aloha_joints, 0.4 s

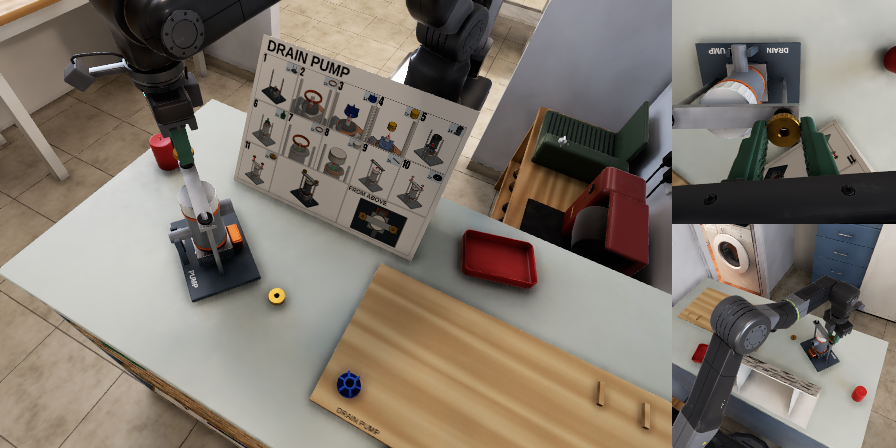R joints 16 50 50 0 80 -164, 663 -241 214, -1 0 -100, -53 -85 0, 28. Torso joints 539. Base. Camera 962 153 646, -55 -22 -80, -48 88 9
[0.277, 0.877, 0.875, -0.004, 1.393, -2.862, 0.26, 0.539, 0.000, 0.000, 0.000]

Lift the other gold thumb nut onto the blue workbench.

[0.315, 0.892, 0.822, -0.002, 1.431, -2.778, 0.19, 0.539, 0.000, 0.000, 0.000]
